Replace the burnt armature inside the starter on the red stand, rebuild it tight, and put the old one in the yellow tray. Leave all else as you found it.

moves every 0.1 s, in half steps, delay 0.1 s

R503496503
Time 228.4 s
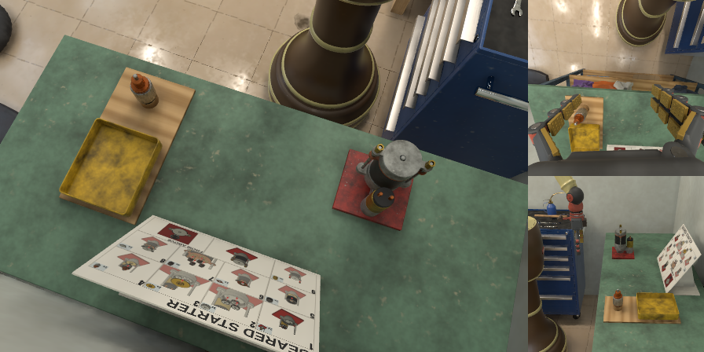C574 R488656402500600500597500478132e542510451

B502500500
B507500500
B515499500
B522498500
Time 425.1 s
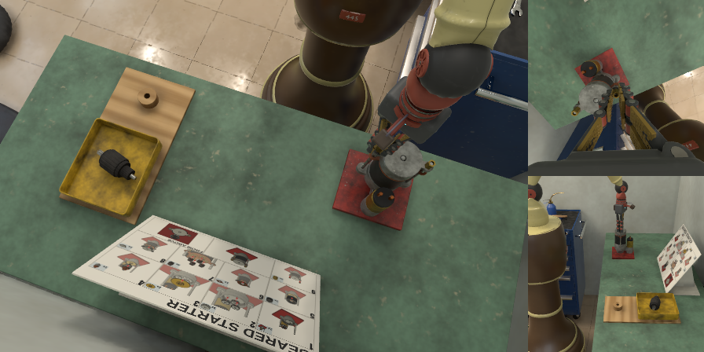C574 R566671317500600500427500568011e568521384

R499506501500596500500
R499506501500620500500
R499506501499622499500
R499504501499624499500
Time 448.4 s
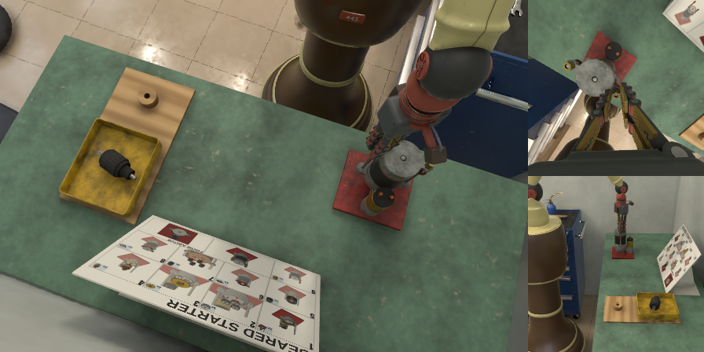C574 R566672316500600500404500471022e569521384

hold
hold
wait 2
R500496503500452500500
R498496504500402500500
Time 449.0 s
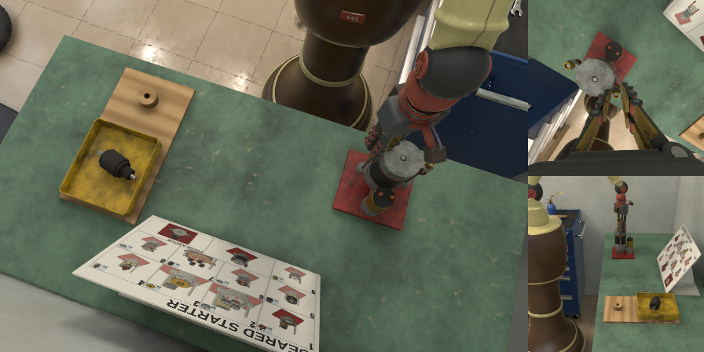C574 R566672317500600500409500460022e568521384

R498496504500380500500
R497498503500378500500
R497498503500378500500
R497496503500378500500
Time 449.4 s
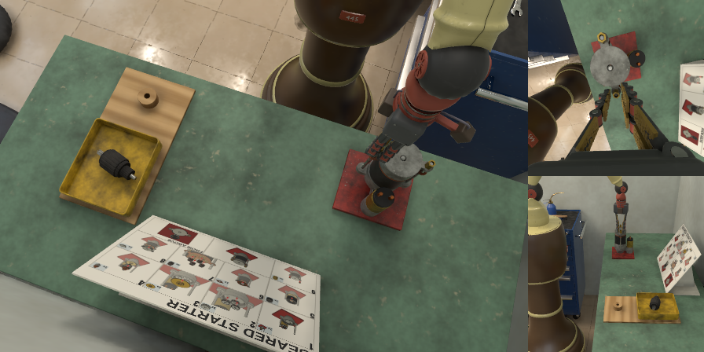C574 R566672317500600500472500404022e568521384

R498496504500378500500
R500496503500378500500
R499498501500378500500
R499496501499378501500
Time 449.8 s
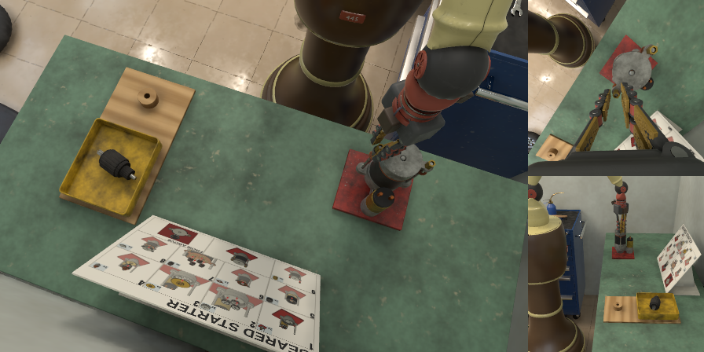C574 R566672317500600500556500417022e568521384

R497496503499380501500
R497496503500380500500
R497496503501378501500
R499498501501378501500
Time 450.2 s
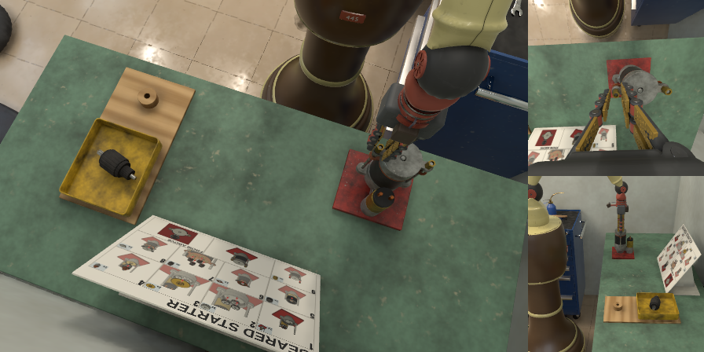C574 R565671317500600500599500489022e568521384

R500498503500378500500
R500498503500378500500
R497496503500378500500
R499496501500378500500
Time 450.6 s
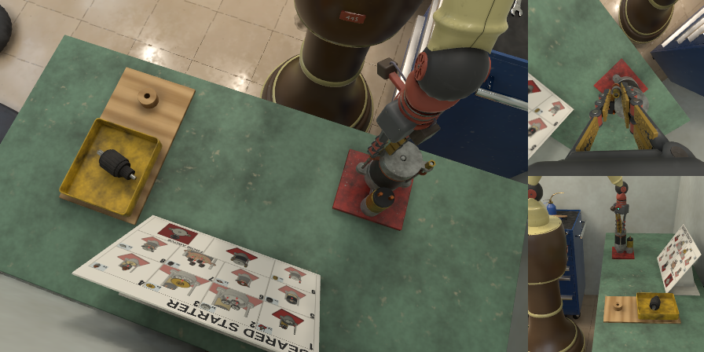C574 R566672317500600500579500561022e568521384

R499496501500378500500
R500498503500378500500
R500498503499380501500
R500496503499380501500
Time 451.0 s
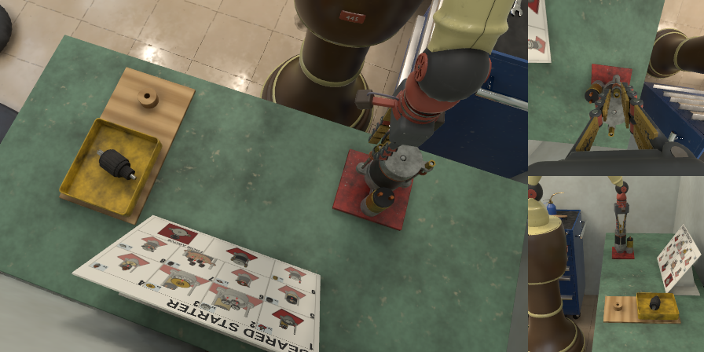C574 R566672316500600500494500600022e568521384

R498496504500378500500
R498496504500386500478
R498496504500426500500
R500496503
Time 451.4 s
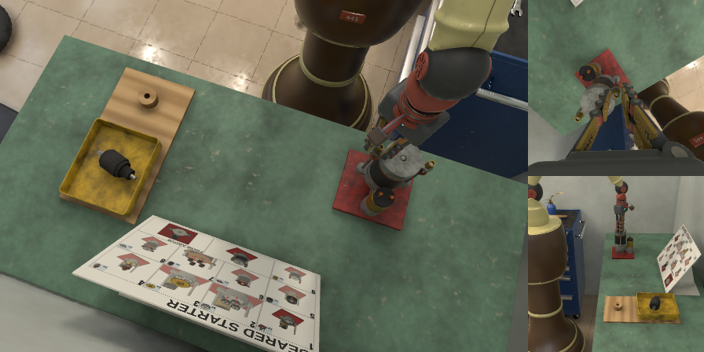C574 R566672317500600500428500569022e568521384

hold
hold
hold
hold
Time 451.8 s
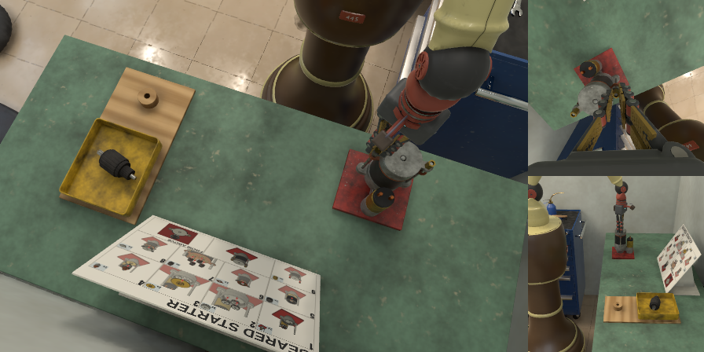C574 R566672317500600500427500568012e569521384

hold
hold
hold
R499496501499546499500
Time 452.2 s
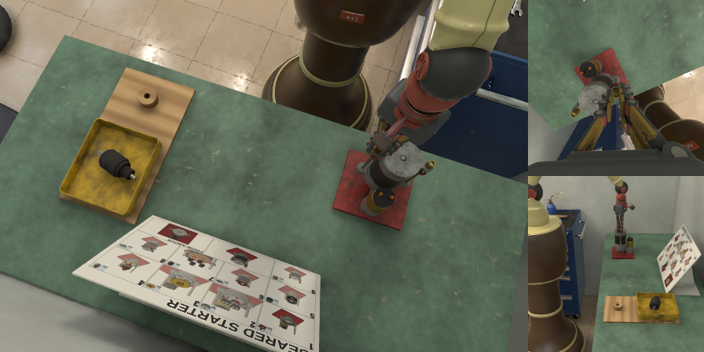C574 R566672317500600500427499568011e569521384

R499496501499592499500
R499496501499616499500
R499496501500616500500
R499496501500616500500
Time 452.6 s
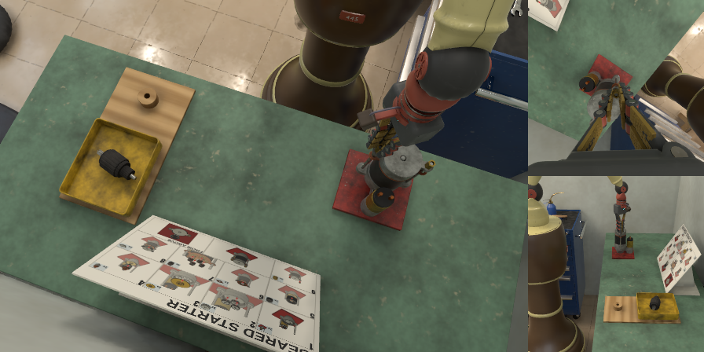C574 R566672317500600500481500598011e568521384

R499496501499616499500
R499496501499618499500
R499496501499618499500
R499496501499618499500
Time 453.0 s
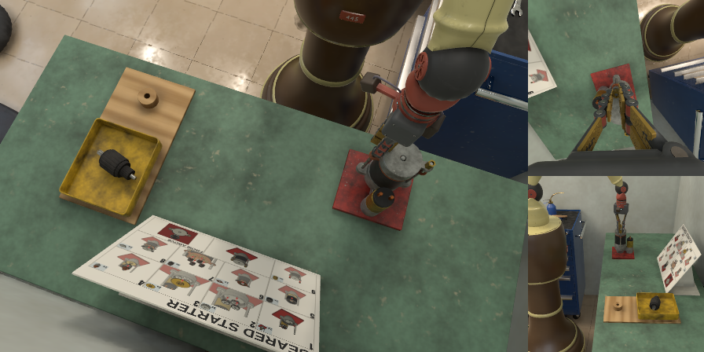C574 R566672317500600500568500573011e568521384

R499496501499616499500
R499496501499616499500
R500496503499618499500
R500496503499618499500
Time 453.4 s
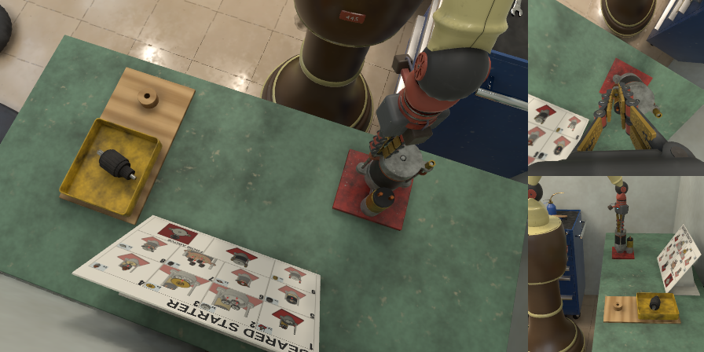C574 R566672317500600501600500499011e568521384

R500496503499616499500
R500496503499616499500
R500496503499618499500
R500496503499618499500
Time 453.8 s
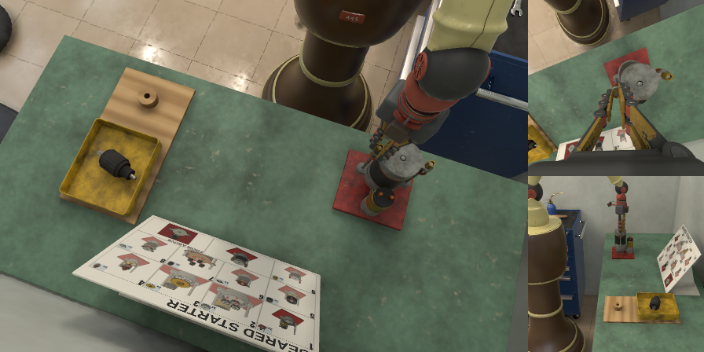C574 R566672317500600501574501432011e568521384

R500496503499616499500
R500496503499616499500
R500496503499618499500
R499496501499618499500
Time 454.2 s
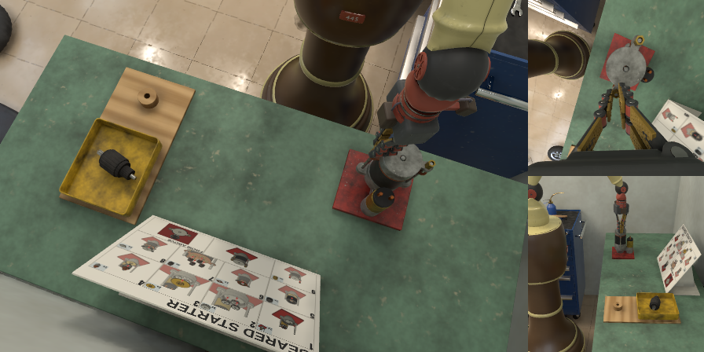C574 R566672317500600501489501401011e568521384

R499496501500618500500
R499496501500618500500
R499496501499610501500
R499496501497572500500
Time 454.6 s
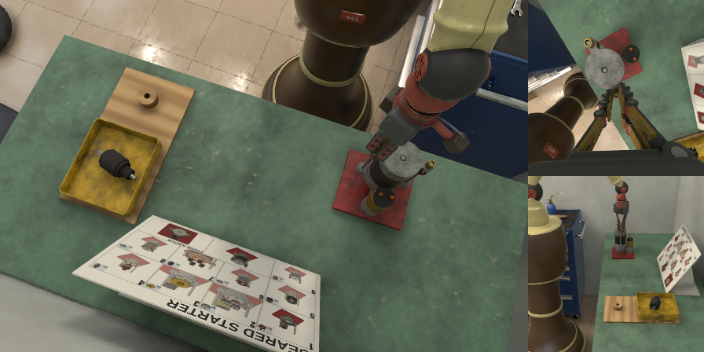C574 R566672317500600501420500440011e568521384

hold
R498496504500508500500
hold
hold
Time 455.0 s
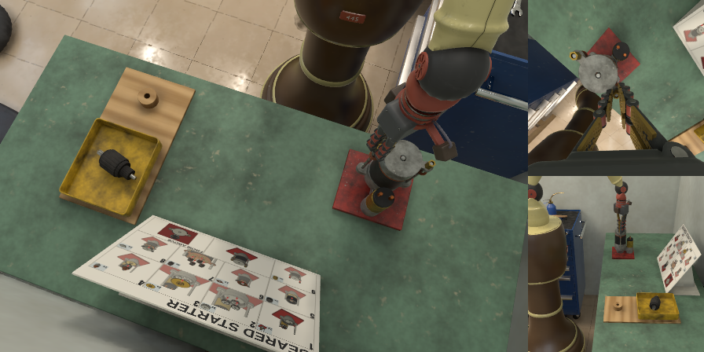C574 R566672317500600500413500451012e569521384

R498496504500500500500
hold
R498496504500500500514
hold
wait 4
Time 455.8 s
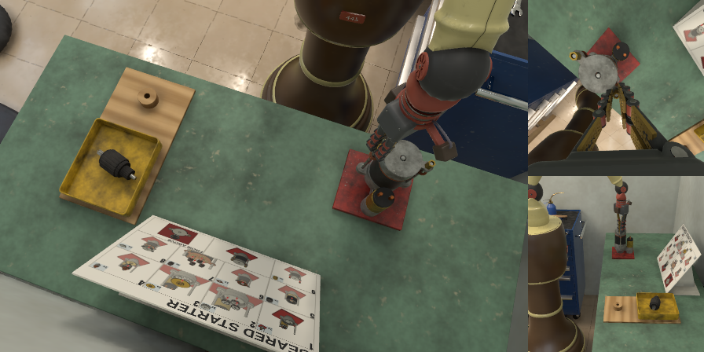C574 R566672317500600500413500451017e569521384

hold
hold
hold
R499498501
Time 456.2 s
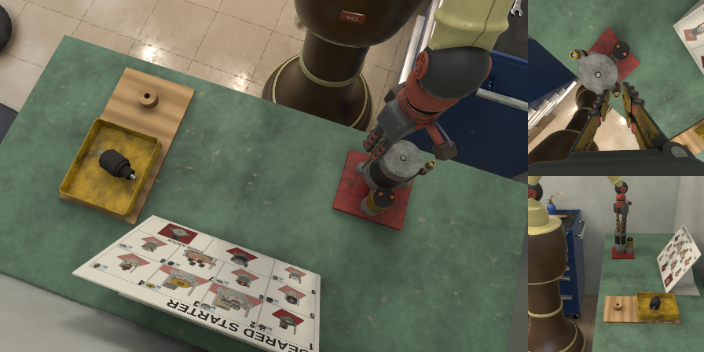C574 R566672317500600500413500451026e569521384

hold
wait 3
R500472503500500500534
R500444503
R499418501
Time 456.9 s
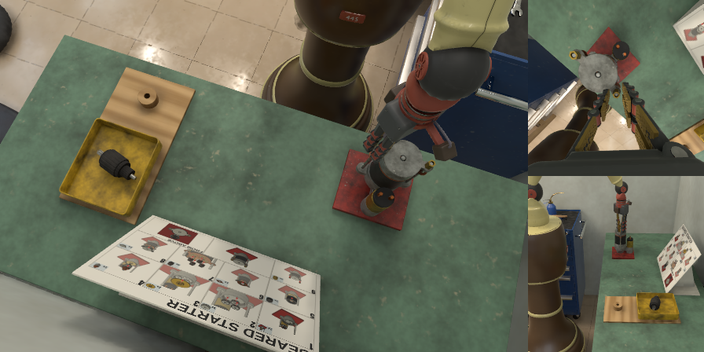C574 R566669317500600500413500451026e569518387

R498412504
R497416503
R497432503
R499462501
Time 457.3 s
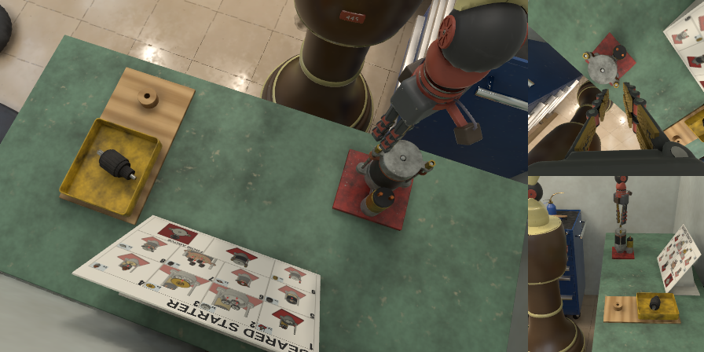C574 R566652317500600500413500451037e569510395

R499484501
hold
hold
hold
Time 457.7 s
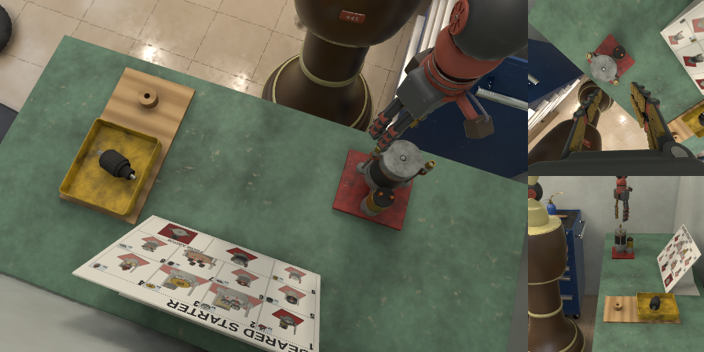C574 R566649317500600500413500451060e569510396

hold
hold
R498498504
R498498504
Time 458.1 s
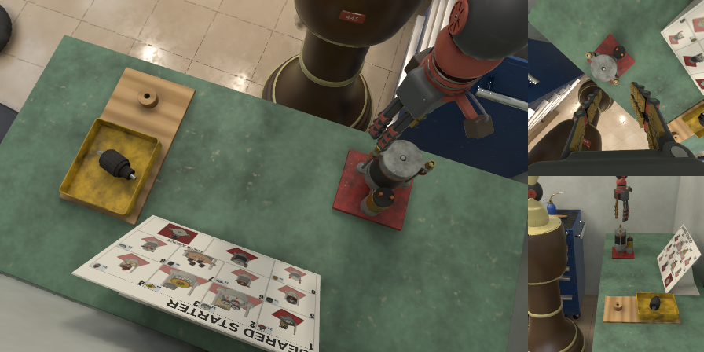C574 R566649317500600500413500451060e569510396

hold
hold
hold
hold
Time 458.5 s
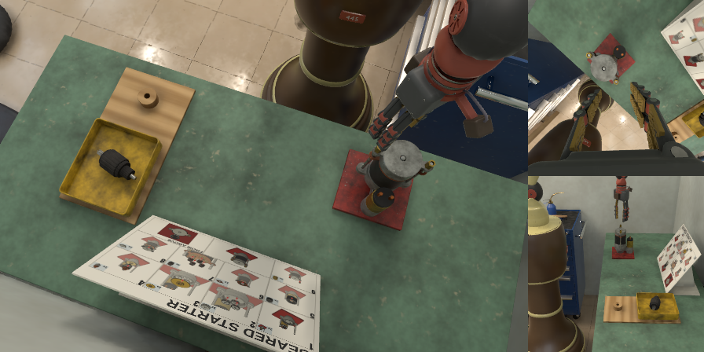C574 R566649317500600501413500451060e569510396

hold
hold
hold
hold
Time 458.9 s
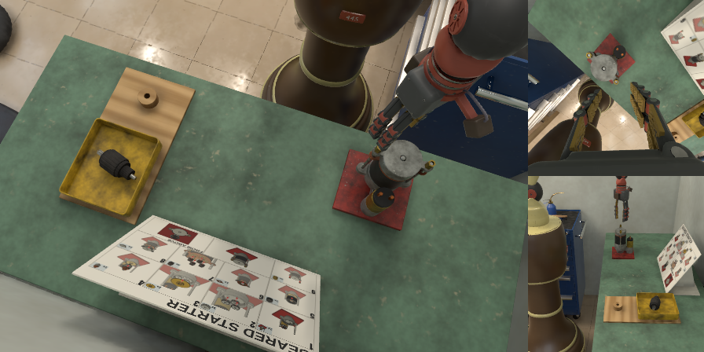C574 R566649317500600500413500451060e569510396

done
